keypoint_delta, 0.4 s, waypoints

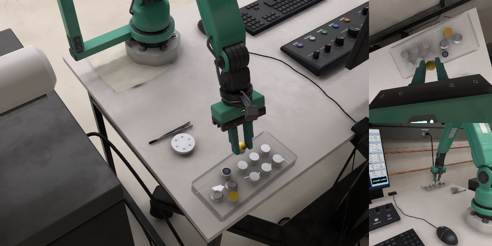R 137 705 523, 17 93 -32, -88 0 -47, 24. Camera 781, 0 77 64, 100 -1 0

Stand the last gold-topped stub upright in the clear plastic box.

R445501445478504493494498498
